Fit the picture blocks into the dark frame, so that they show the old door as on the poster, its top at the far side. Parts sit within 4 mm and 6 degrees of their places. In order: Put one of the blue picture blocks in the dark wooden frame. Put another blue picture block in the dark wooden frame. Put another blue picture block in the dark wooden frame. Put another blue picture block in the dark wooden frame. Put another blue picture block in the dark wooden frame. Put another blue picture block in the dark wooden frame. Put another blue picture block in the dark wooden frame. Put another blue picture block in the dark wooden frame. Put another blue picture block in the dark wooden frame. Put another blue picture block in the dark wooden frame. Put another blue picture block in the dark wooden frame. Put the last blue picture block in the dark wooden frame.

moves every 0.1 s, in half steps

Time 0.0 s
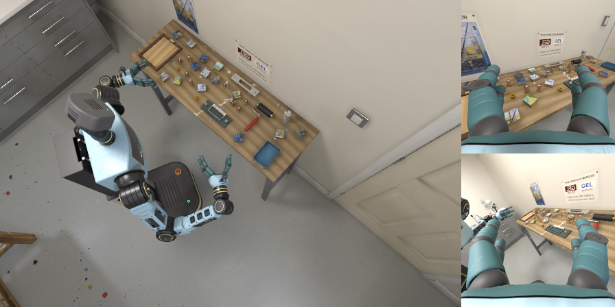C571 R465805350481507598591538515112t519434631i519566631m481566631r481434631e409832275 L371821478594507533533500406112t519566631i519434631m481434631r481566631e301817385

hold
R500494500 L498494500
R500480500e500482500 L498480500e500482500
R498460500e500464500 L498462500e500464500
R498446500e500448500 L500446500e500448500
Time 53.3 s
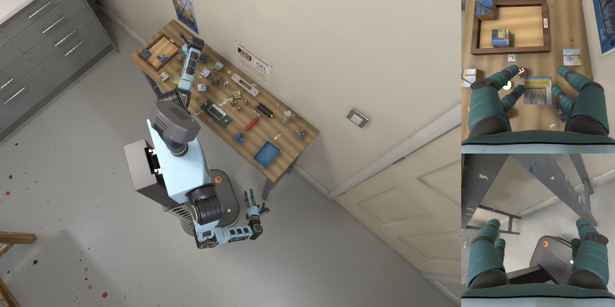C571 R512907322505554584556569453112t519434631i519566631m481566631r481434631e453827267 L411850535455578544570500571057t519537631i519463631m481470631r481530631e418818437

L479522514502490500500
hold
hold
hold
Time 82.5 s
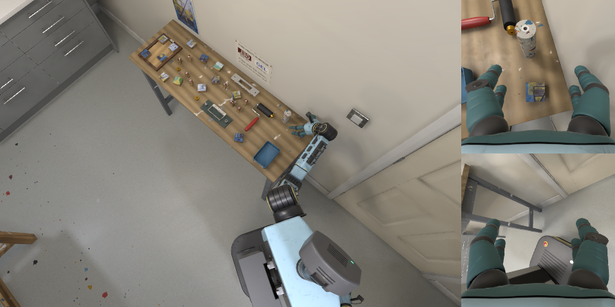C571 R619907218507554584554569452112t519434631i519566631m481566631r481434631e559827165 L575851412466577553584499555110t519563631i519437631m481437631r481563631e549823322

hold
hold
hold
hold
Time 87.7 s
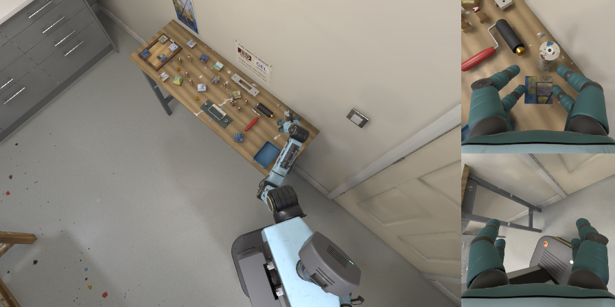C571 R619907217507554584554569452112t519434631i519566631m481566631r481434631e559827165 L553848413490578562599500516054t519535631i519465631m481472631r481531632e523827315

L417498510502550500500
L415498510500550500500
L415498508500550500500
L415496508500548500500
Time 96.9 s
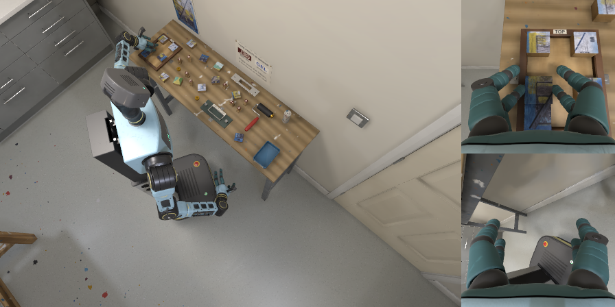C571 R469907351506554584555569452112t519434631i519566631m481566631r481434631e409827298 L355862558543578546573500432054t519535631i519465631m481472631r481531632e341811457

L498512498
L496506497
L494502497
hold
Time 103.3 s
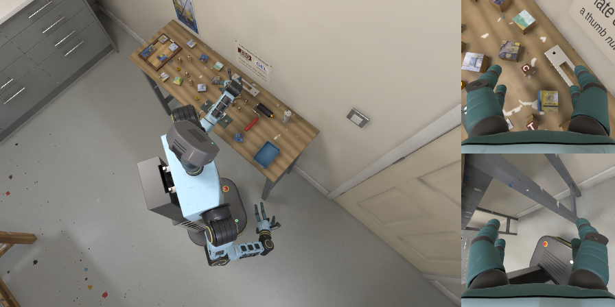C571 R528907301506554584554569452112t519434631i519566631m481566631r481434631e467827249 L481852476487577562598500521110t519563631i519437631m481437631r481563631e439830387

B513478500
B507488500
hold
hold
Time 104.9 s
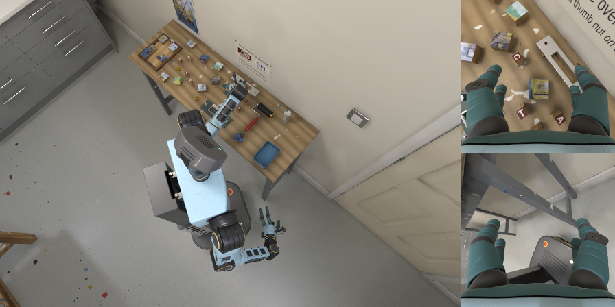C571 R533907297506554584555569452112t519434631i519566631m481566631r481434631e473827244 L486853472487578562598500521110t519563631i519437631m481437631r481563631e444830383

L502544500500502500500t500489500i500512500m500511500r500488500
L502564500i500512500r500488500
L502566500t500490500i500512500m500510500r500489500
L500556498t500490500i500511500m500510500r500489500
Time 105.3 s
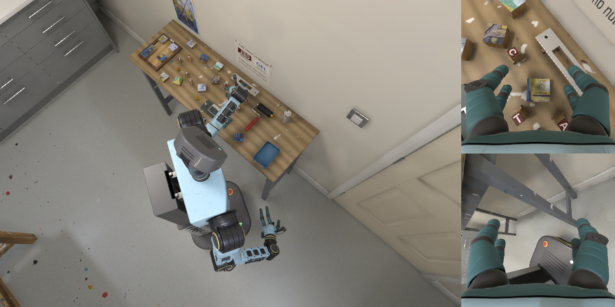C571 R533907297506554584555569452112t519434631i519566631m481566631r481434631e473827244 L486861473487578562598500520087t519552632i519449631m481447632r481552631e444830381

L500540498t500490500i500512500m500510500r500489500
Lt500490500i500512500m500510500r500489500
Lt500491500i500504500m500510500r500496500
L498502500t500497500i500505500m500503500r500496500
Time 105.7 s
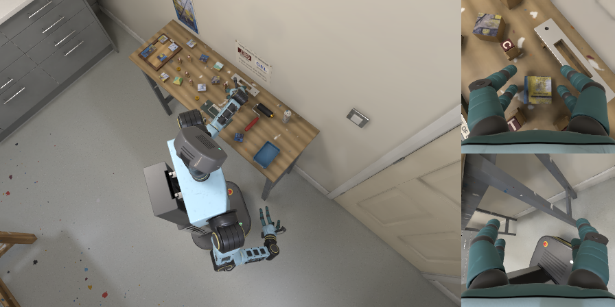C571 R533907297506554584555569452112t519434631i519566631m481566631r481434631e473827244 L486866473487578562598500520063t519540632i519461631m481458632r481540631e444830380

Lt500496500m500504500r500496500
Lt500500499i500502500m500500499r500499500
Lt500494499i500508499m500509499r500492499
Li500508499m500514499r500487499
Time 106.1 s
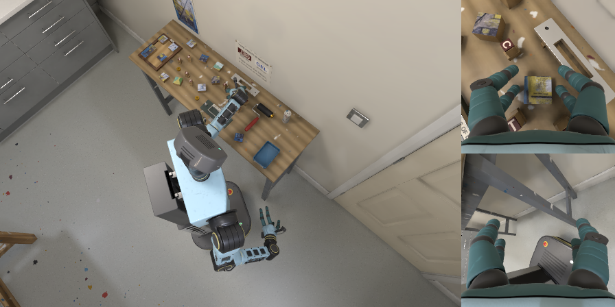C571 R533907297506554584555569452112t519434631i519566631m481566631r481434631e473827244 L486866473488578562598500520057t519537631i519464631m481462631r481538631e444830380

Lt500496500m500509502r500489501
Lm500515498r500485498
Lm500515497r500485497
Lm500515497
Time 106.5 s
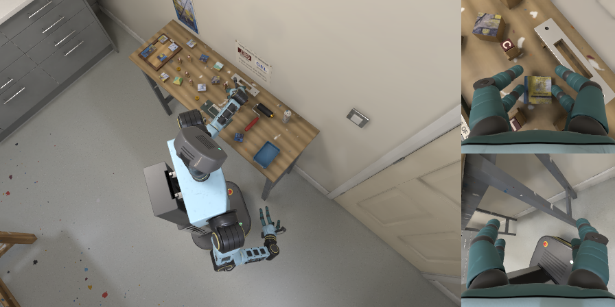C571 R533907297506554584555569452112t519434631i519566631m481566631r481434631e473827244 L486866473488578562598500520047t519533631i519470630m481470632r481529631e444830380

Lm500514497
hold
hold
hold
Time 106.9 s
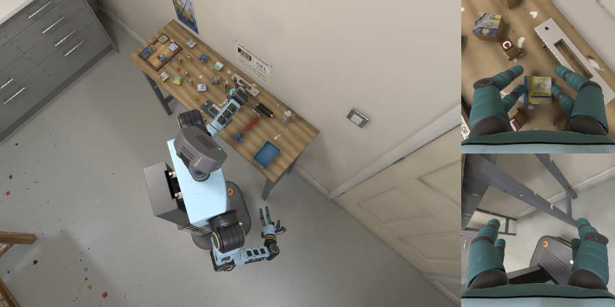C571 R533907297506554584555569452112t519434631i519566631m481566631r481434631e473827244 L486866473488578562598500520047t519533631i519470630m481470632r481529631e444830380

hold
L498474500e495500507
L496448501500502500500
L484422507500506500500
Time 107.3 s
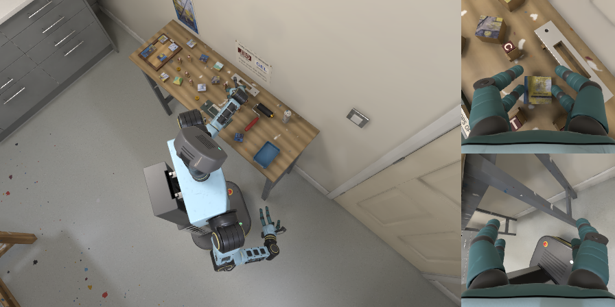C571 R533907297506554584555569452112t519434631i519566631m481566631r481434631e473827244 L486863473488578562598500519046t519533631i519470630m481470632r481529631e443830381

L470412517500514500500
L443420532500526500500
L422436546500536500500e426488526
L404460555500544500500e405482527
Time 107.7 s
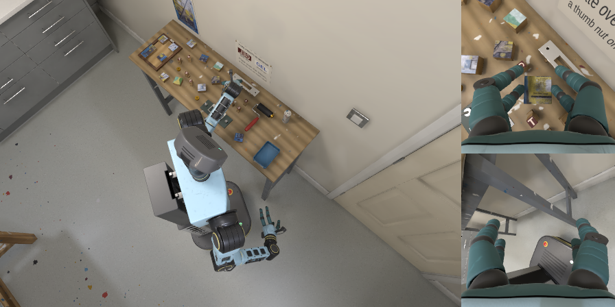C571 R533907297506554584555569452112t519434631i519566631m481566631r481434631e473827244 L480851477495578563600500508046t519533631i519470630m481470632r481529631e438830384

L397476560500548500500e397476525
L393488561500550500500e396470521
L393494561500550498500e400464522
L391496559500548498500e406458525
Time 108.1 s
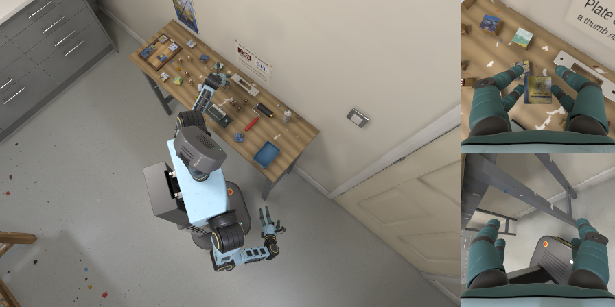C571 R533907297506554584555569452112t519434631i519566631m481566631r481434631e473827244 L464849486511578561598500482046t519533631i519470630m481470632r481529631e422825388

L391496559502548498500
L391496559502548498500
L391496559502550500500
L393500559500550500500
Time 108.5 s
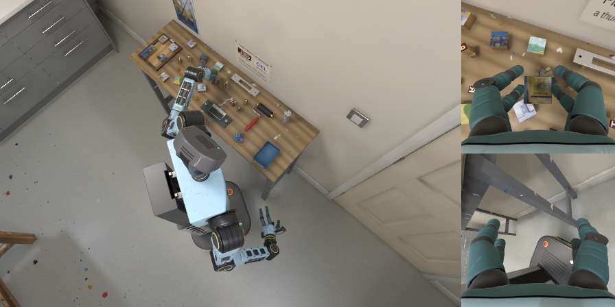C571 R532907297506554584555569452112t519434631i519566631m481566631r481434631e473827244 L447849495527578556590500456046t519533631i519470630m481470632r481529631e409818393

L395504557500548500500
L407516551502542498500
L423526542502534498500
L450524525502522498500
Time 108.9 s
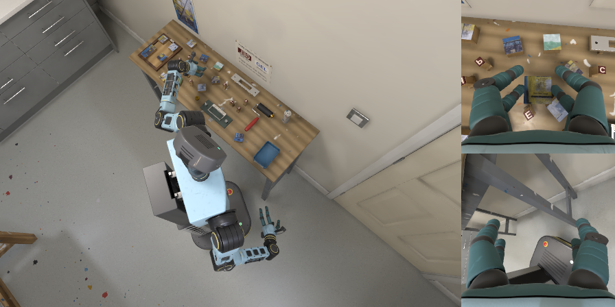C571 R532907297506554584555569452112t519434631i519566631m481566631r481434631e473827244 L432851504541578548577499436046t519533631i519470630m481470632r481529631e404811401

L475514512502512500500
hold
hold
hold
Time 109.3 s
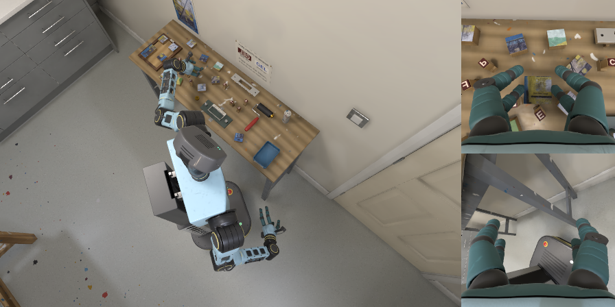C571 R532907297506554584555569452112t519434631i519566631m481566631r481434631e473827244 L429853505543578546573500432046t519533631i519470630m481470632r481529631e404810403

hold
hold
hold
L502498498
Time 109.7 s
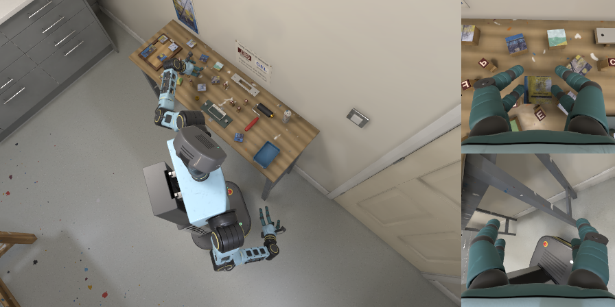C571 R532907297506554584555569452112t519434631i519566631m481566631r481434631e473827244 L429853505543578546573500432046t519533631i519470630m481470632r481529631e404810403

L503498496
hold
hold
hold
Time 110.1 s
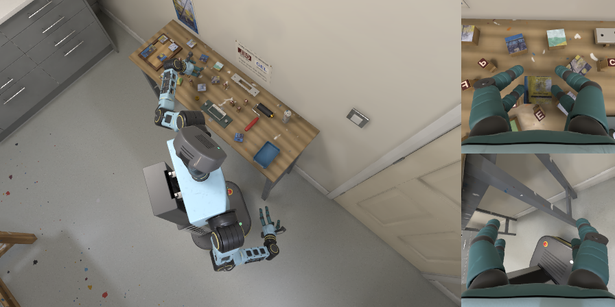C571 R532907297506554584555569452112t519434631i519566631m481566631r481434631e473827244 L429853505543578546573500432046t519533631i519470630m481470632r481529631e404810403

hold
B497505500
B493513500
B488524500
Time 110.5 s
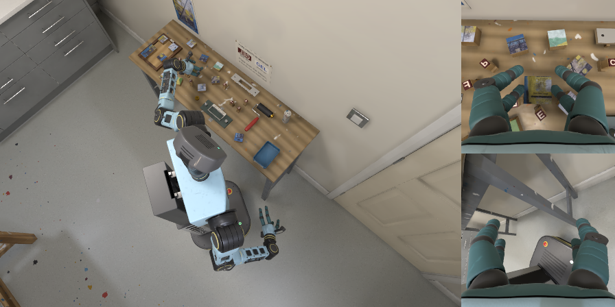C571 R531907298506554584554569452112t519434631i519566631m481566631r481434631e471827246 L428852506543578546573500432046t519533631i519470630m481470632r481529631e402810405

B484534501
B479543501
B475549501
B472555501
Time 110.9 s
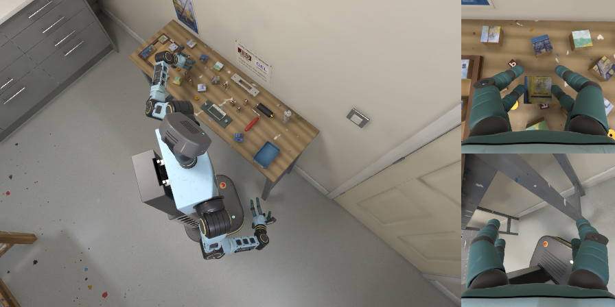C571 R518907312506554584555569452112t519434631i519566631m481566631r481434631e458827258 L415853519543578546574500432046t519533631i519470630m481470632r481529631e389810417

B470560501
B468563501
B468564501
B468563501
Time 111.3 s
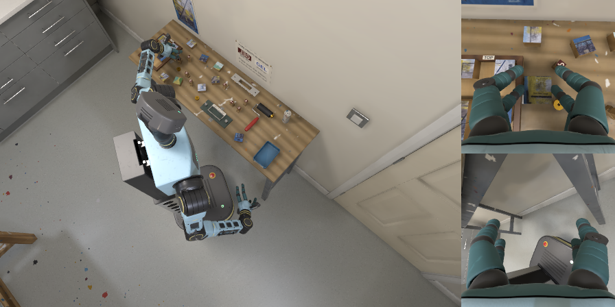C571 R498907332506554584555569452112t519434631i519566631m481566631r481434631e438827278 L393853539543578546574500432046t519533631i519470630m481470632r481529631e369810437

B469561501
B471557501
B474552501
B477545501
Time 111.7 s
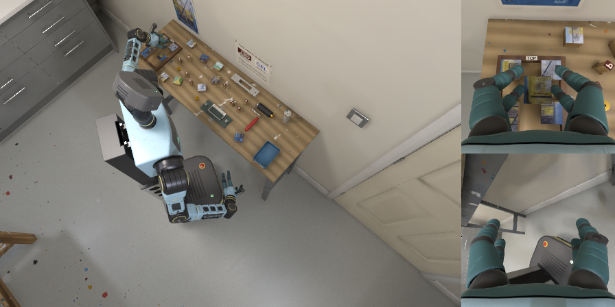C571 R478907350506554584555568452112t519434631i519566631m481566631r481434631e419827296 L373853557543578546574500433046t519533631i519470630m481470632r481529631e349810455

B481537501
B486528500
B491519500
hold
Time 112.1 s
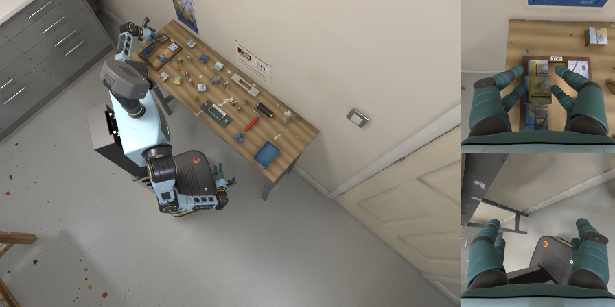C571 R468907360506554584555568452112t519434631i519566631m481566631r481434631e409827306 L363853567543578546574499433046t519533631i519470630m481470632r481529631e339810464

hold
hold
hold
hold
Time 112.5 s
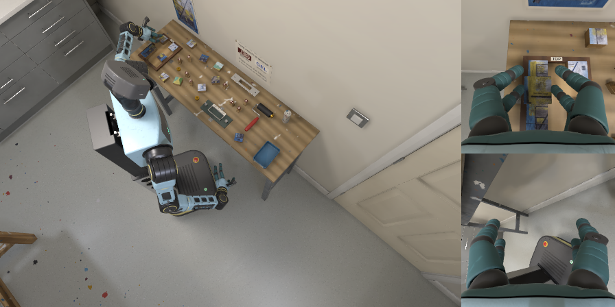C571 R469907360505554584555569453112t519434631i519566631m481566631r481434631e409827306 L363852567542578547574500433046t519533631i519470630m481470632r481529631e339810465

hold
hold
hold
hold
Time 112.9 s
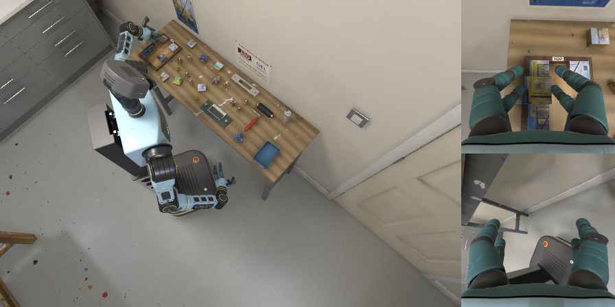C571 R468907360505554584555569453112t519434631i519566631m481566631r481434631e409827306 L363853567543578546574500433046t519533631i519470630m481470632r481529631e339810465

L498506498
L494516497
L494520499500502500500
L496518497
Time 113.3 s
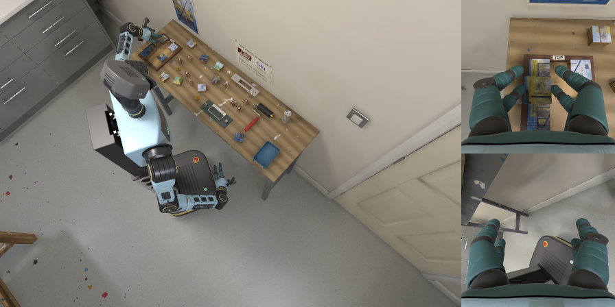C571 R468907360505554584555569453112t519434631i519566631m481566631r481434631e409827306 L362855567543578546574500433046t519533631i519470630m481470632r481529631e339810465

L498512498
L500508498
hold
hold
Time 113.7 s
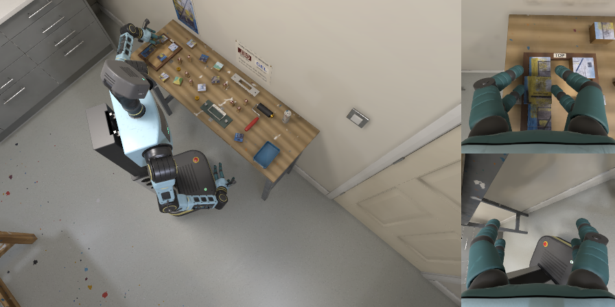C571 R468907360505554584555569453112t519434631i519566631m481566631r481434631e409827306 L362857567543578546573500432046t519533631i519470630m481470632r481529631e340810465

hold
hold
hold
hold
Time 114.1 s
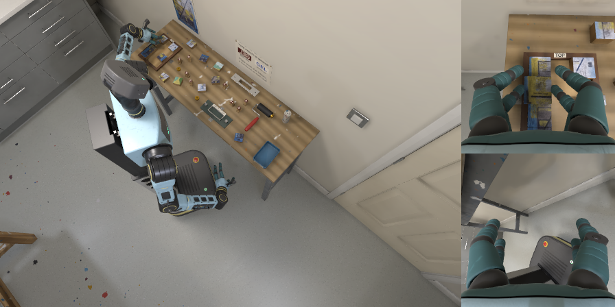C571 R468907360505554584555569453112t519434631i519566631m481566631r481434631e409827306 L362857567543578546573500432046t519533631i519470630m481470632r481529631e340810465

hold
L505500495
L508500491
L508502491
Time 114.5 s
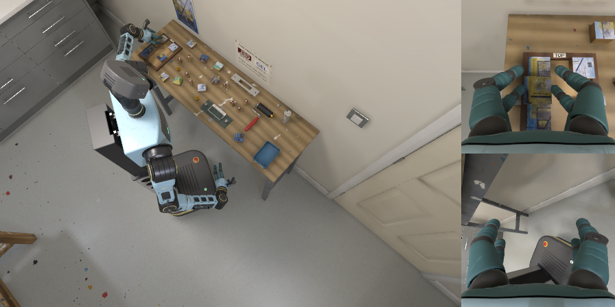C571 R468907360505554584555569453112t519434631i519566631m481566631r481434631e409827306 L363857567543578546573500432046t519533631i519470630m481470632r481529631e340811465

L505502493
L503504494
L501506496
L500512498
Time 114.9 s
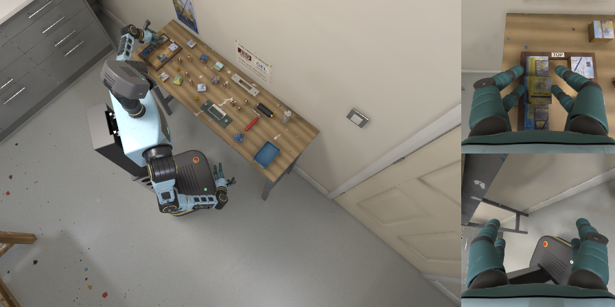C571 R468907360505554584555569453112t519434631i519566631m481566631r481434631e409827306 L363858566543578546573500432046t519533631i519470630m481470632r481529631e340811464

L500518498
L500522498
L500522498
L500522498
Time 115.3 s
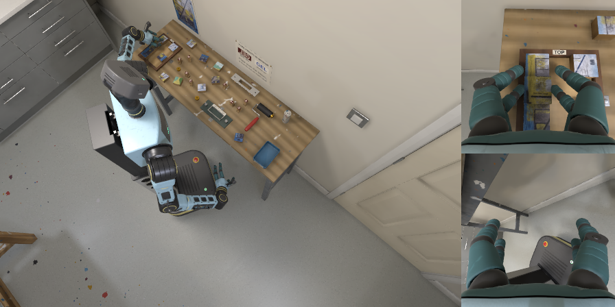C571 R468907360505554584555569453112t519434631i519566631m481566631r481434631e409827306 L363861566543578546573500432046t519533631i519470630m481470632r481529631e341812464

L500518498
L500514498
L500506500502498502500
L498502500
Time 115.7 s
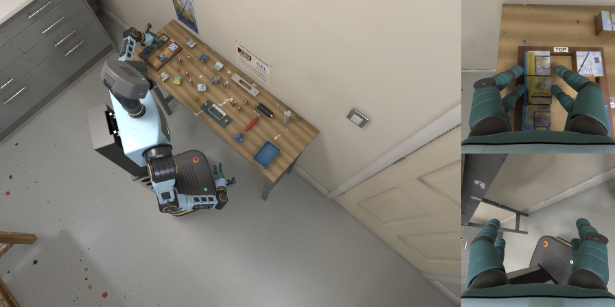C571 R468907360505554584555569453112t519434631i519566631m481566631r481434631e409827306 L363864566543578546573500432046t519533631i519470630m481470632r481529631e342812465

L498500502
L498498500500500500500
hold
hold
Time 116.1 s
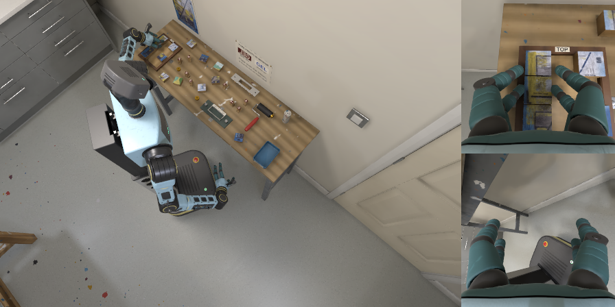C571 R468907360505554584555569453112t519434631i519566631m481566631r481434631e409827306 L363864566542578547574500432046t519533631i519470630m481470632r481529631e342812465

hold
hold
hold
hold
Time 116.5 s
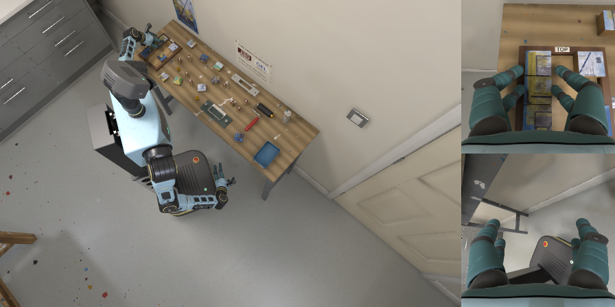C571 R468907360505554584555569453112t519434631i519566631m481566631r481434631e409827306 L363864566542578546574500432046t519533631i519470630m481470632r481529631e342812465

Lm500507499r500493499
L500496500m500499500r500499500
Lt500502500i500498500m500498500r500502500
L500492498t500505500i500495500m500496500r500504500
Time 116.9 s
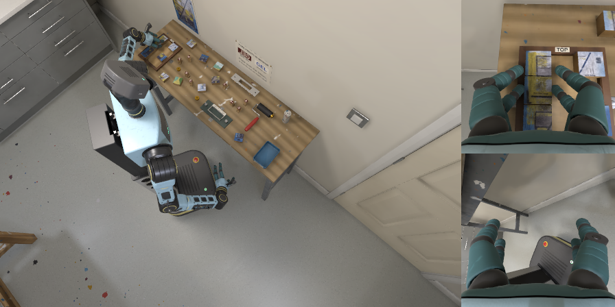C571 R468907360505554584555569453112t519434631i519566631m481566631r481434631e409827306 L363864567542578546574500432047t519533631i519470630m481469632r481531632e342812465

L500488498t500503500m500496500r500504500
L500476498i500496500
L501454496i500497500m500496500r500504500
L508430491500502500500
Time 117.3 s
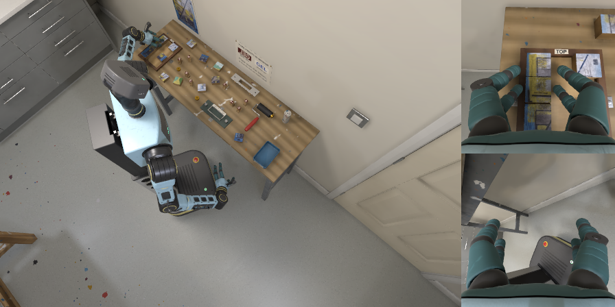C571 R468907360505554584555569453112t519434631i519566631m481566631r481434631e409827306 L363861567542578547574500433054t519536631i519466630m481465632r481535632e341812465

L523420474500506500500m500498499
L543422455500512500500
L565438435500518502500i500499501
L581456418498524502500
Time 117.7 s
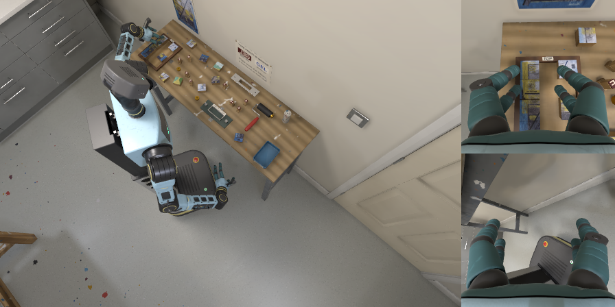C571 R468907360505554584555569453112t519434631i519566631m481566631r481434631e409827306 L368849561544578545571501429056t519536631i519464630m481463631r481536632e337811461

L593474406498526502500
L601486399498528502500
L603494398498530502500e492508456
L605498396496530501500
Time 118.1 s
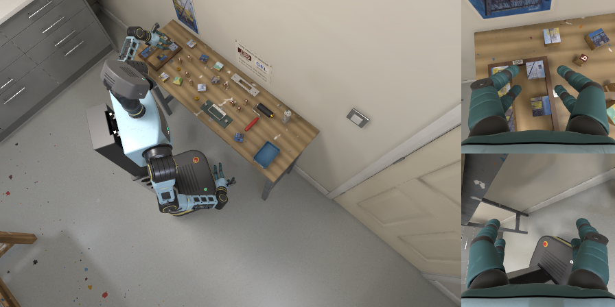C571 R468907360505554584555569453112t519434631i519566631m481566631r481434631e409827306 L383846547548579538560502420056t519536631i519464631m481463631r481537632e336813453

L606500394496530501500
L606500394496530501500
L604500392498532502500
L604500392498532502500
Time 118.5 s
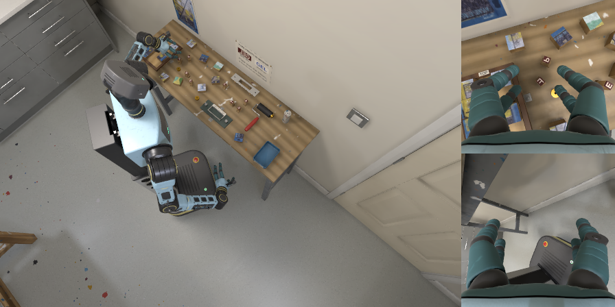C571 R468907360505554584555569453112t519434631i519566631m481566631r481434631e409827306 L399846531552580529547501412056t519536631i519464631m481463631r481537632e336814448

L602500391498530502500
L602500391498530502500
L603500389498530502500
L601500389498530502500
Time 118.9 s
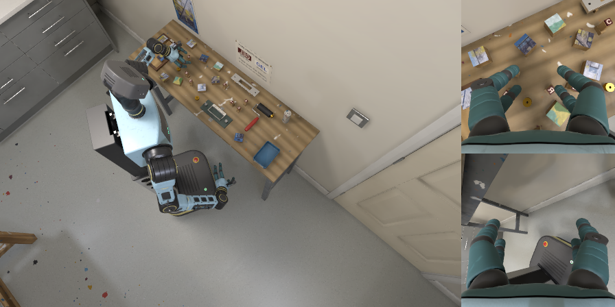C571 R468907360505554584555569453112t519434631i519566631m481566631r481434631e409827306 L415846514554582520533502406056t519536631i519464631m481463631r481537632e337815445

L599500387498530502500
L597498386498530502500e518510514
L594498384498532502500
L588498380498532502500
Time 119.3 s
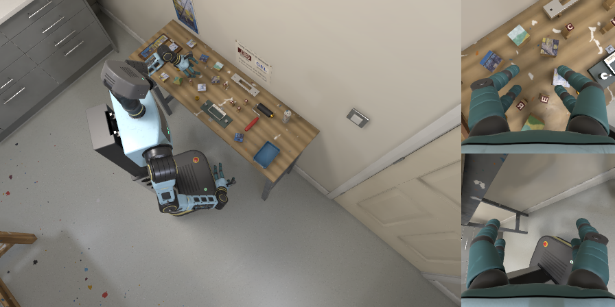C571 R468907360505554584555569453112t519434631i519566631m481566631r481434631e409827306 L431846496555582511518501402056t519536631i519464631m481463631r481537632e340817446

L583500377498532502500
L579500375498530502500
L574500372498530502500
L568500368499530504500
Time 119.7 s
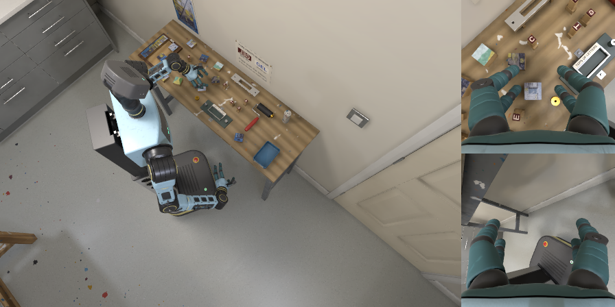C571 R468907360505554584555569453112t519434631i519566631m481566631r481434631e409827306 L443846477555583502502501400056t519536631i519464631m481463631r481537632e344820448

L556502368500528502500
L542506367500528502500
L523512372498524502500
L507518381498522502500e499504484
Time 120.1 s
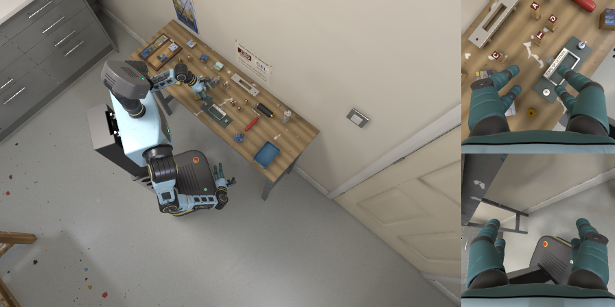C571 R468907360505554584555569453112t519434631i519566631m481566631r481434631e409827306 L451847457554584494488501401056t519536631i519464631m481463631r481537632e349822448

L495530401498516502500e487496483
L490538425500512502500e481492484
L490532455500508500500e484492489
hold
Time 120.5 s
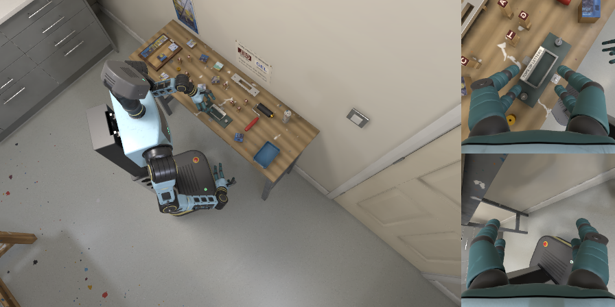C571 R468907360505554584555569453112t519434631i519566631m481566631r481434631e409827306 L450852444552585490481501402056t519536631i519464631m481463631r481537632e347822445

hold
L498502498
hold
hold
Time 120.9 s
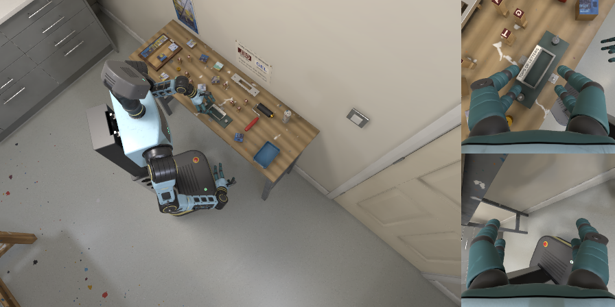C571 R468907360505554584555569453112t519434631i519566631m481566631r481434631e409827306 L450853443552585490479501402056t519536631i519464631m481463631r481537632e346822445

B501497500
B506489500
B512477500
B518464500
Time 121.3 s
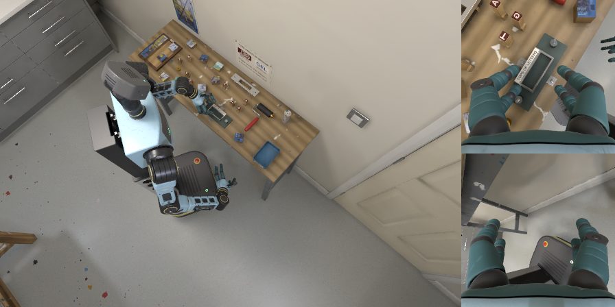C571 R471907358506554584555568452112t519434631i519566631m481566631r481434631e412827303 L452853440553584489479500402056t519536631i519464631m481463631r481537632e350821441

B522453500
B526446500
B529442500
B530440500
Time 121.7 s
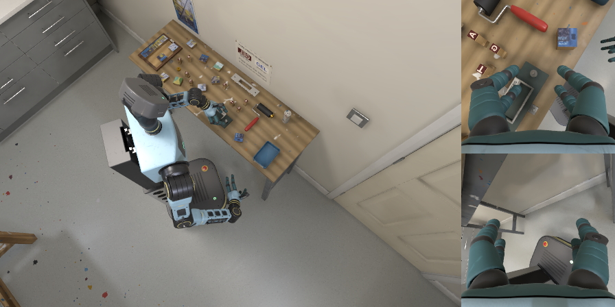C571 R488907340505554584555569453112t519434631i519566631m481566631r481434631e429827287 L470853423552585490479501402056t519536631i519464631m481463631r481537632e366822425

B528442500
B526447500
B522454500
B518463500
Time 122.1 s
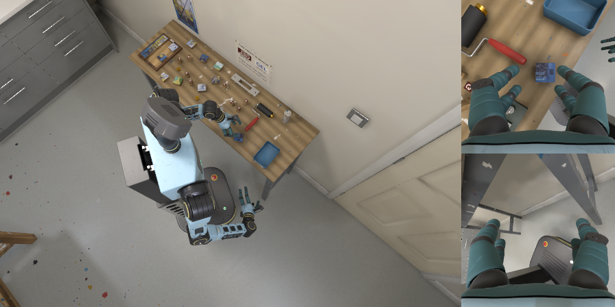C571 R506907323505554584555569453112t519434631i519566631m481566631r481434631e447827270 L488853406552585490479501402056t519536631i519464631m481463631r481537632e384822408

B512475500
B506488500
L495500505498500500500
hold
